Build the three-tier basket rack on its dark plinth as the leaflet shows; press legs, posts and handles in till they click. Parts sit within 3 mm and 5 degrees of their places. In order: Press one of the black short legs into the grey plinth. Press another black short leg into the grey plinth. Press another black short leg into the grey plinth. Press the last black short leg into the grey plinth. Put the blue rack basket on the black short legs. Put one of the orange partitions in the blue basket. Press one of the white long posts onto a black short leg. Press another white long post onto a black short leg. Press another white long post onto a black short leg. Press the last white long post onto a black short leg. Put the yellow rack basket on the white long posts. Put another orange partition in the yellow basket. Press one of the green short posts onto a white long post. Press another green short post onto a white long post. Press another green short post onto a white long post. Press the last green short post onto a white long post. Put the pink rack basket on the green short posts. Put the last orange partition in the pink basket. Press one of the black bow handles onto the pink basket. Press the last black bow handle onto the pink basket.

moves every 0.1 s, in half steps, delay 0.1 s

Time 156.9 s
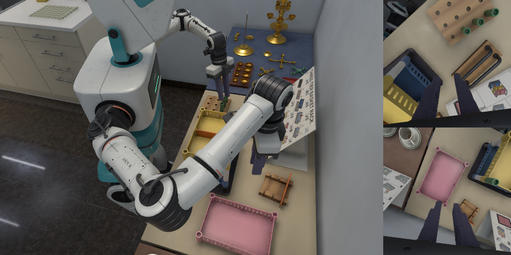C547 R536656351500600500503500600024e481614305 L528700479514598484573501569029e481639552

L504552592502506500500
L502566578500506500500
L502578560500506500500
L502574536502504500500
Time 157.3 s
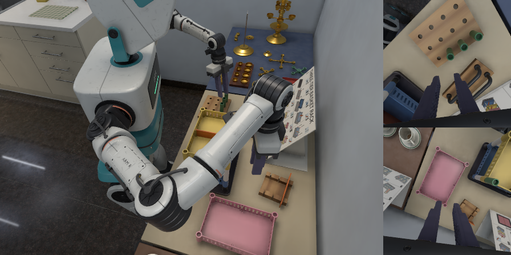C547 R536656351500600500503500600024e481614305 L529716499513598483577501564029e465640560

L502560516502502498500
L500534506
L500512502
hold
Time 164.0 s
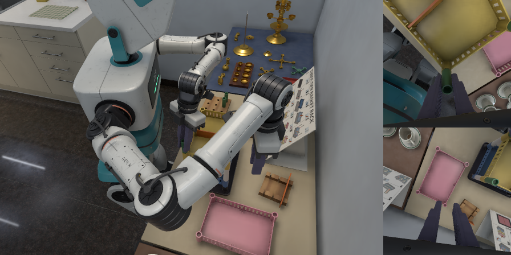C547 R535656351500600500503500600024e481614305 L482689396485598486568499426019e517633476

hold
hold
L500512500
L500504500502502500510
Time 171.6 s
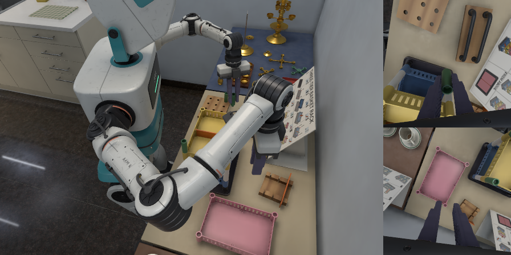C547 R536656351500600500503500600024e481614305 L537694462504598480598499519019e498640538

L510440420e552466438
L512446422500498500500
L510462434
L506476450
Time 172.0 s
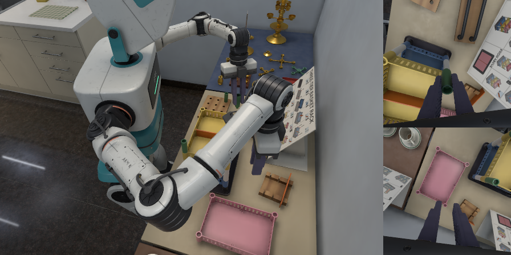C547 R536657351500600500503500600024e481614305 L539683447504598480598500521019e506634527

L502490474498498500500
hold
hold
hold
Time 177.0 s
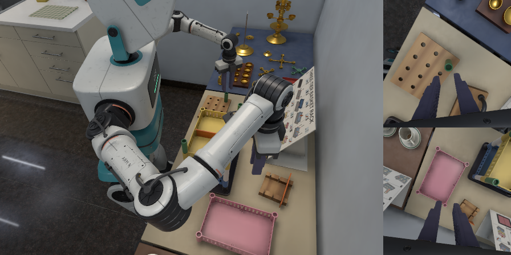C547 R536656351500600500503500600024e481613305 L536721520500600499592501540029e471642557

L500506506502500500500
L500500500
hold
L502504500
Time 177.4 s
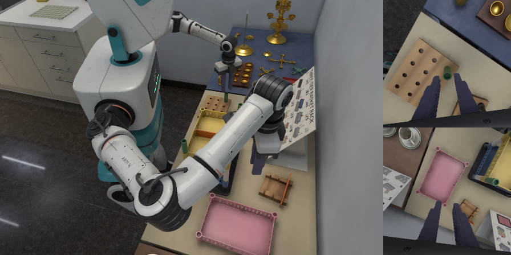C547 R536656351500600500503500600024e481613305 L536724522500600500591500541029e471643557

L502524498
L500548498500498500500
L500558498
L500556500
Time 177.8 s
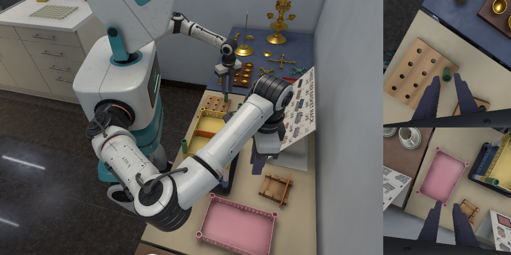C547 R536656351500600500503500600024e481613305 L536730522500600500591500541029e472645556

L500546500e508508496
L500532500
L500516500
hold
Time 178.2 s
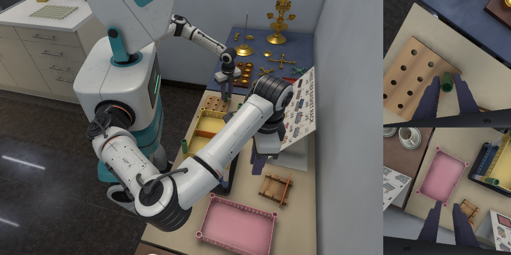C547 R536656351500600500503500600024e481614305 L536740522500600500591500541029e474648555

hold
L500498500500500500471
hold
hold
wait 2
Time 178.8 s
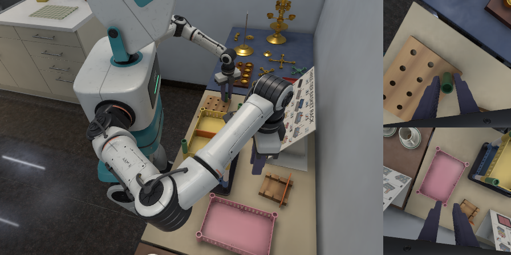C547 R536656351500600500503500600024e481614305 L536740522500600500591500541029e474647555

hold
hold
hold
L500480500
L500458498
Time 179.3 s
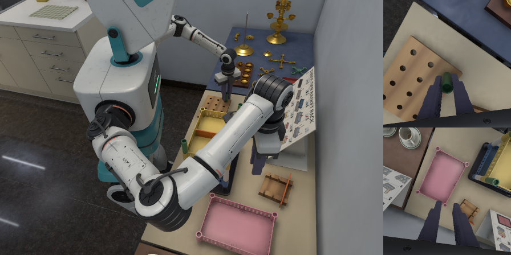C547 R536656351500600500503500600024e481614305 L536740522500600500591500541020e474647555

L494446484
L484444466
L474442448
L466438432500498500500
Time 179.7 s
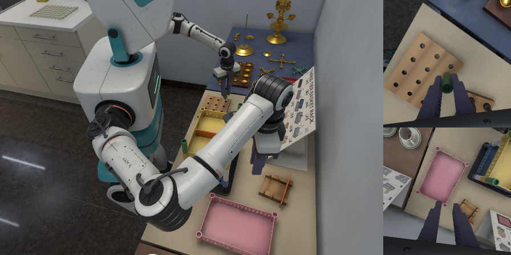C547 R536656351500600500503500600024e481614305 L533728517500600501591500541020e472644556

L464438424
L462440422498498502500
L464440420
L462440420500498502500e536490484
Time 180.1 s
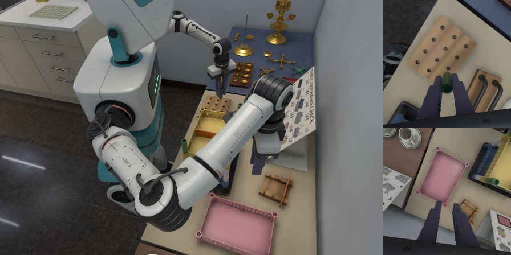C547 R536656351500600500503500600024e481614305 L525715501501600500590499543020e473642556

L462440422e542486480
L462440422e548486474
L464440420498498502500
L464440422
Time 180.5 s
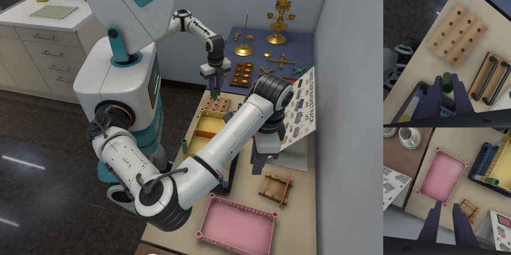C547 R536656351500600500503500600024e481614305 L516699481500600501590499544020e485639549

L464440422
L462440422500498502500
L462440420
L464446422e556452434
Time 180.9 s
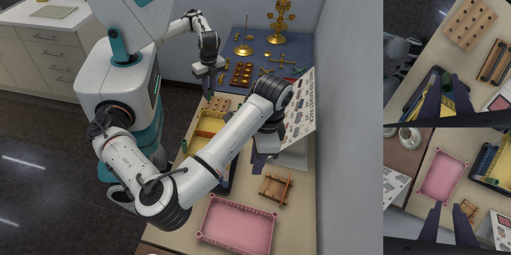C547 R536656351500600500503500600024e481614305 L508688466500600501589500545020e496636541

L470462436e540446448
L476478452498498500500e526462458
L488490474
L496498492
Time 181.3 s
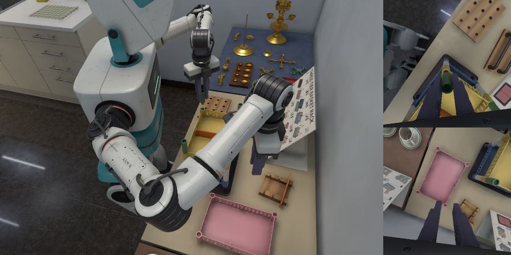C547 R536656351500600500503500600024e481614305 L502680454500600501589499546020e506626527

hold
hold
L502516500
L504532500
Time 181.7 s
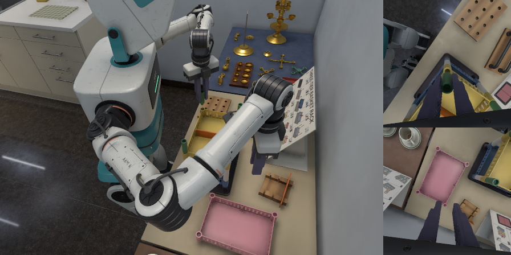C547 R536656351500600500503500600024e481614305 L502680453500600500589500546020e506626527

L502534500
L500526500
L500522500
L498524500
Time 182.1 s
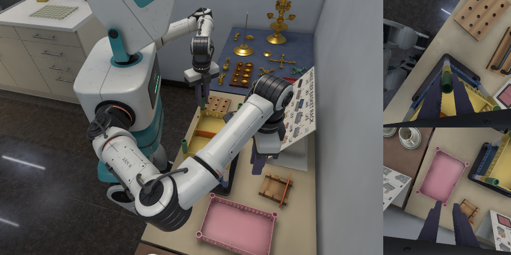C547 R536656351500600500503500600024e481614305 L502687453500600500589500546020e506630528

L498524500
L498522502
L498520500
hold
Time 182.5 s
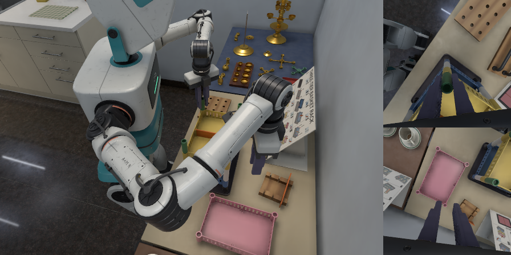C547 R535656351500600500503500600024e481614305 L502690454500600500589500546020e506632528

hold
hold
R506526504500504500503 L500512500
R510556510500510500500 L502504500500500502510
R510584512500514500500 L502502500
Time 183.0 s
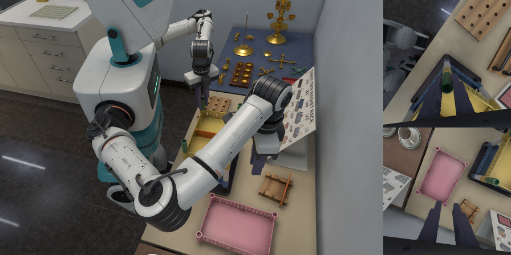C547 R536661351500600500506500600024e481616305 L502690454500600500589500546020e506632528

R510598512500514500500 L500498500
R510606512500514500500e506530498 L498482500
R510608514500514500500 L500462500
R510606514500512500500 L502454498
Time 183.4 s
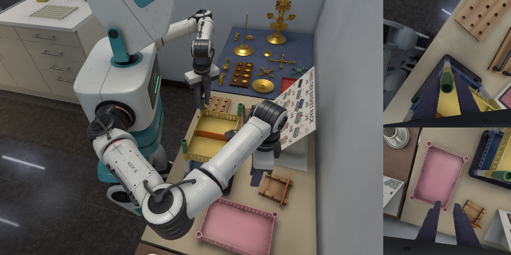C547 R538679354500600500515500599027e482622304 L502688454499600500589501546030e506631528

R510608512500512500500 L500454500502498500500
R510608512502514498500 L500454504500492500500
R510606512502514498500 L498454508500486500500
R510604514500512498500e516536514 L498456516500478500500
